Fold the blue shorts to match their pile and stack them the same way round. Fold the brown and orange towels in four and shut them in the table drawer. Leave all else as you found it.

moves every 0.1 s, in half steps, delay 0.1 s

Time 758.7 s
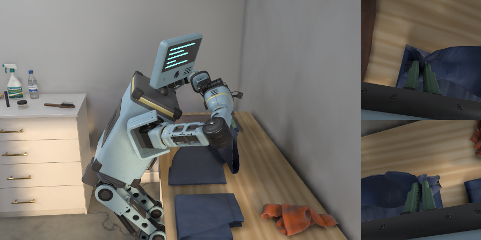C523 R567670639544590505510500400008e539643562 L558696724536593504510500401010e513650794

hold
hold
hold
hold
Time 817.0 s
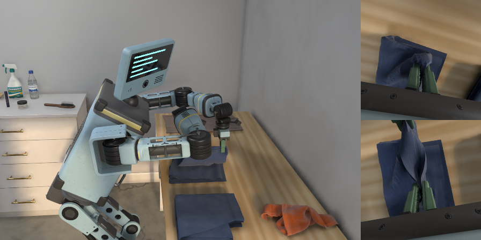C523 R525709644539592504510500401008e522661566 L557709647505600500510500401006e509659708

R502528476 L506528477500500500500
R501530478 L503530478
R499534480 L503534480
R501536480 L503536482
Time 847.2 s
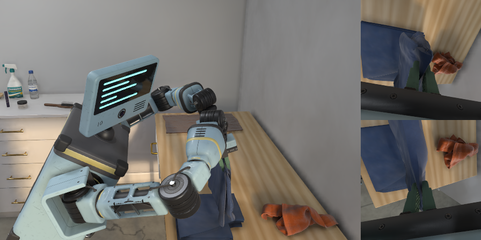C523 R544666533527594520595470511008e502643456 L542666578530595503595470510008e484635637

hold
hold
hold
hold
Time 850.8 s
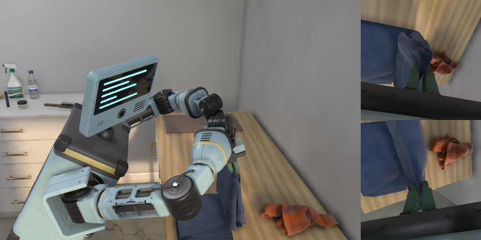C523 R554672533532593519593465510008e504646458 L552672578535594504593465510008e487639634

R512526498 L512526500501500496500
R504528499501500496500 L504528501
R502528498 L502528502500500498500
R496524497 L496524501500500498500
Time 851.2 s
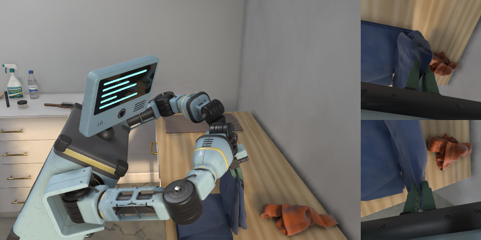C523 R556678533535592519592463510008e505650457 L554677578536593504593463510008e487642635

R488518498498500498500 L488520500500500498500
R482516497e496500487 L484516500500500498500
R480516497e494498485 L482516499
R476516496 L476518498
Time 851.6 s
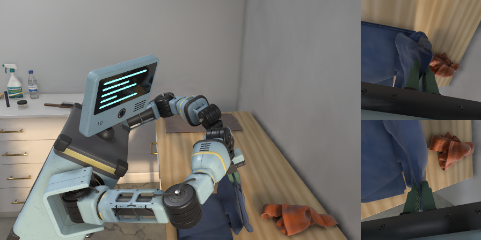C523 R553681533536591519592462510008e504650454 L551681578538592504592462510008e487643638

R470520495500502500500 L470520497
R466520495500502498500 L468520497500500498500
R466520495 L466520499
R468518495 L466520499
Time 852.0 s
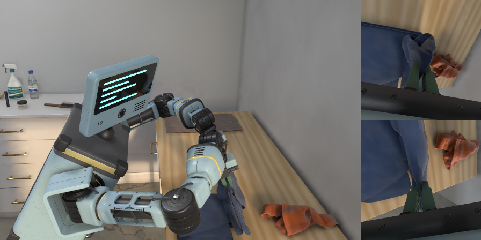C523 R547686532537591519592461509008e503652450 L544686577539592504592461510008e486645641

R468520497 L468520499
R468526495500500500500 L468526497
R468532495500500498500 L470530497500500498500
R470534495 L470534497e496506510
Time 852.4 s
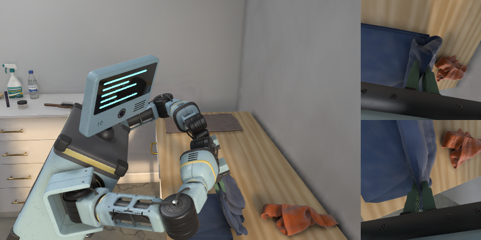C523 R540691532537591519591461509008e502655447 L538691576539592504591461510008e485647644

R470532495 L470534499
R472532496498500498500 L472532498500500498500
R472534498 L470534497
R472534496 L470532497
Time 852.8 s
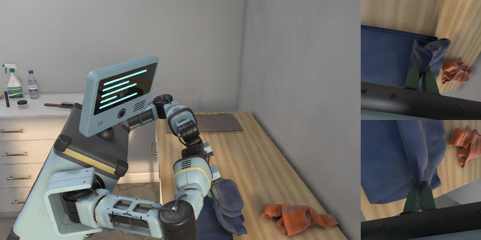C523 R534698531538590519591460509008e502658445 L532698576540591504591459510008e484649646

R472530496500500500500 L472530498
R482518497 L484520500
hold
hold
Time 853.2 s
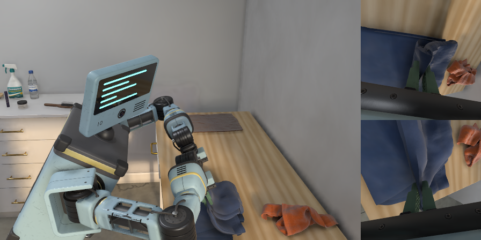C523 R530703531538590519591460509008e501661444 L528703575540591504591460509008e484651647

L500498500500500498500
hold
hold
R490512498500500498500e497498493 L490510500
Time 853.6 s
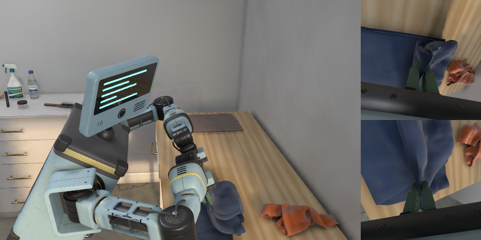C523 R530703531538590519591460509008e501661444 L528703575541591504591459509008e484651647

R480522497 L482522499
R476524496498500498500 L476526498500500498500
R476526496498500498500 L476524498
R478526499500500498500 L476524498500500498500
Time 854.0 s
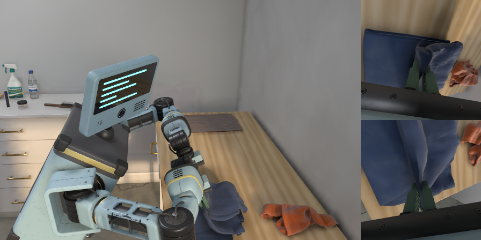C523 R525708530540590519590458509008e501662443 L523708575542591504590458509008e484653648

R478524497500500498500 L476526498500500498500
R476524496500500498500 L478526499
R476526496500500498500 L476524498500500498500
R476524498501500496500 L476522498501498496500
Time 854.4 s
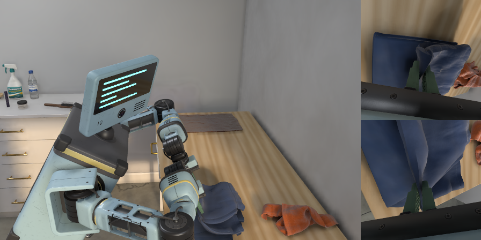C523 R520713530541589520590457509008e500665442 L518713574543590504590457509008e485656648

R474520498499500496500 L474520498501498496500
R474518496499500496500 L474520498501500496500
R476520496501500496500 L474520498501500494500e503502494
R476520498501500494500 L474520498
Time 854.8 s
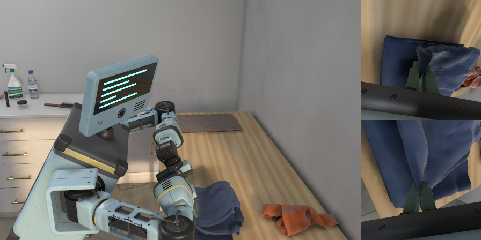C523 R515718529544588520588454508008e500668442 L513718574546589505588454509008e485657647

R476518498 L478518499501500496500
R484512498 L486512500
R494504499
L498500500
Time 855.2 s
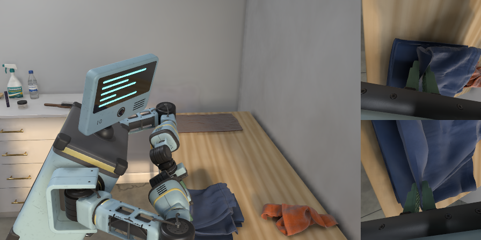C523 R512720529545587520588453508008e500670442 L510720573548588505587452509008e486658646

hold
hold
R494504499500500502500 L494504501500500502500
R490508498499500504500 L488508500499500506500
R486512498499500506500 L486512500499500506500
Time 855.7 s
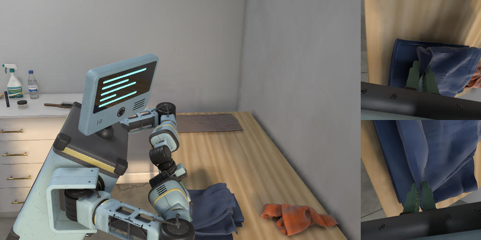C523 R511721529544588520588454508008e500670442 L508721573546589505588454509008e486659647

R486512498499500506500 L488510498499500506500
L492506499
R496502499
hold
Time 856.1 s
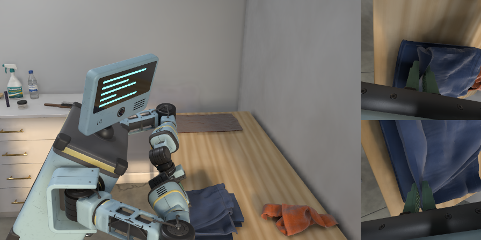C523 R509723529542589520589456509008e500671442 L507723573544590504589456509008e486660647

hold
R496502499499500504514 L496502501499498504514
R492502499499500508530 L492502501499498508530
R490502498498500512500 L488502500500500512500
R488502498498500516523 L488502498500500514527
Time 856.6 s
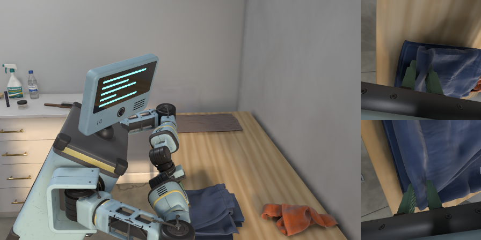C523 R507723528537591519592461509038e500671442 L505723573539592504592461509038e486660647

R486502498498500516500 L486502498498500516500
R488500498500500514500 L488500498498500516500
R494492501500500512500 L494492499498500512500
R500482500498500510500 L498482500499500508500
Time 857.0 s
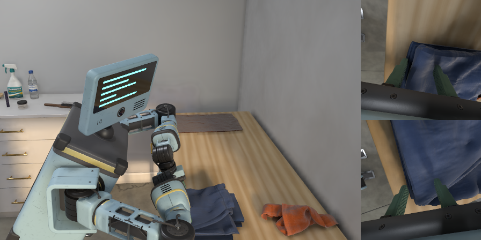C523 R505723528528594518595470509052e500670441 L503723573529596503595470510052e486660648

R502476500499500508500 L502476500499500506500
R504472501499500508504 L504472501501500508504
R512458502498500512500 L514458502500500512500
R522440503500500516508 L524440502500500516507
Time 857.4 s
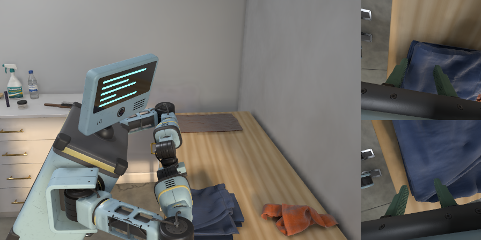C523 R506717528521596517597477510056e500667442 L503717573523597503597476510056e485657648

R528432502499500520500e503462509 L528432502497500520500e498462498
R526434502499500520500e503462509 L526436502497500520500
R514460502 L516460502
R504486501
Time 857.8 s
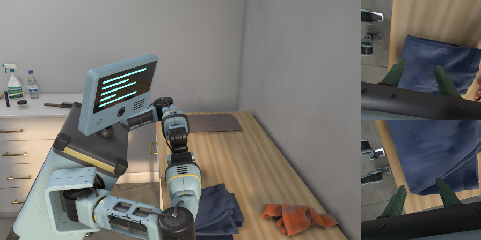C523 R511703529508598516599490510061e501660443 L509704573510599501599490511060e484651648

R500500500500500500500
R500500500
hold
hold
R502492500500516502500 L499492504502516502500
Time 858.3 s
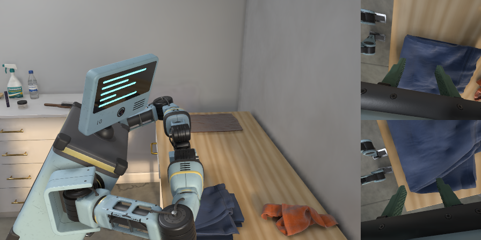C523 R511703529508598516599490510061e501660443 L509703573510599501599490510060e484651648

R504484501500532502500 L500484510504532503503
R504482503500538502500 L502482512502538500500
R504482503499538504503 L500482512502538500500
R504480503499538504500 L498482512504538503500
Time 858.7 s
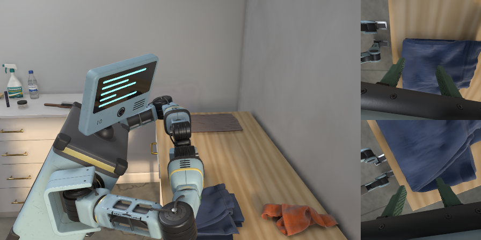C523 R512700529509599514599492488062e502657445 L509700575510600500599490488063e483650649

R502480500499538504500 L500480512504538503500
R502482500499536504500 L500480512502536500500
R504482503499536504500e503480509 L500482512502536500503
R504482503500538502500e499476508 L500482512502538502500
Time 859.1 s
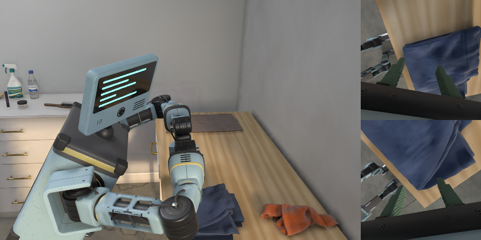C523 R512696529510599511592495461064e502654448 L509696578509600500592492461064e481650651

R504482501500538502503 L500482512502538502500
R502480500499538504500 L500482512504538501500
R502480502499538504500 L500480512504536501500
R504482503499538504500 L500482512502536502500
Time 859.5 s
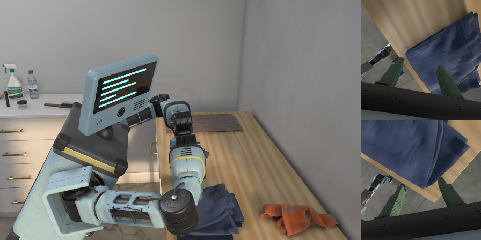C523 R513692530510599507577497436067e502650450 L509692581508600500577494436066e480649653

R504482503500536502500 L500482512502538502500e493492507
R502482502500536502500 L500482512504538501500
R502480500501538504500 L500480512504536501503
R504482501501538504503 L500482512504536503500
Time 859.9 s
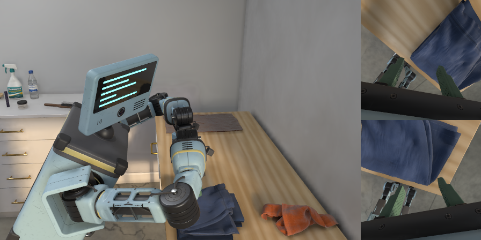C523 R514688530509600504556499417067e502646452 L509688583507600500556496417066e479648654

R504482503499538504500 L500482512502538502500
R504482503499538504500e496476510 L500482510502538500500
R504480503500536502500e495476505 L500480512504538501500
R502480500500536502500 L500480512504538503500e489476504
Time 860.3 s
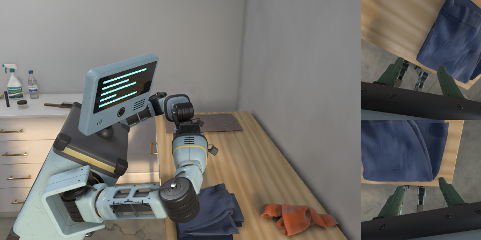C523 R514684531506600502530500405070e502642454 L509684586506600500530498405069e478648655

R502482500499536504500 L498484510502534502500e487474506
R502490500500522502500 L499488508500520500500e491486505
L499496504500508500500e498498502
R500500500500500500500 Le500498498
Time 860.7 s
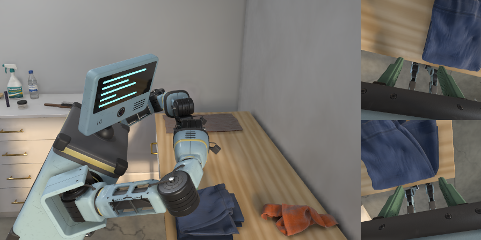C523 R515681531505600501510500401070e502640455 L509681588505600500511500401069e476644656

hold
R501500496 L503506494500498500511
R501500478 L514530478
R503500454 L522556461500500500513
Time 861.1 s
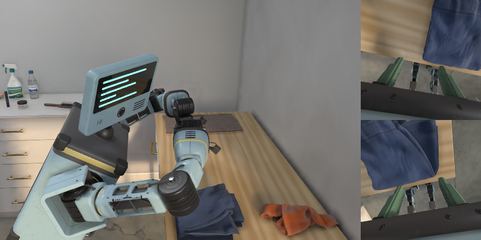C523 R515681530505600500510500401070e501641453 L509682587505600500511500401080e478645655

R507502440 L528568452
R507502440 L528570450500500500510
R505500442 L528570450
R505500444 L526570451500500500510e529524454
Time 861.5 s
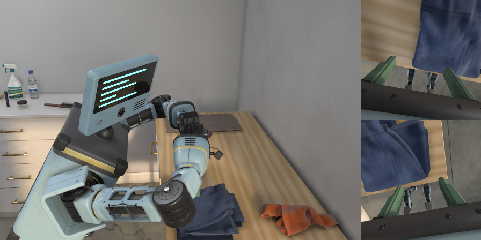C523 R516681518505600501511500401070e497643442 L515696577505600501510500401100e485652646

R505500442 L526568451e527526454
R504500446 L527566454e525532455
R503500466 L523556467
L521544483
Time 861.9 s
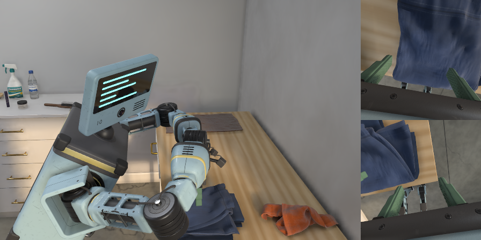C523 R517681506505600501510500401070e492645434 L521711567504600501511501401110e490658637

L518540491
L518540491
L518540489
L518536491
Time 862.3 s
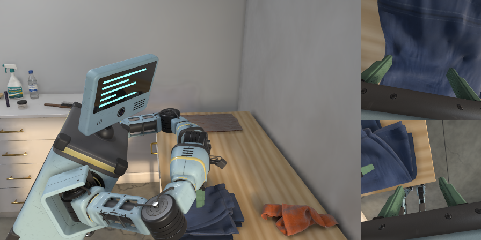C523 R517681506505600501511500401070e493645434 L525720564505600501510500401110e492663634

L523522495500500498500
L530508501501500496500
L532502503501500496500
L532502503501500496500
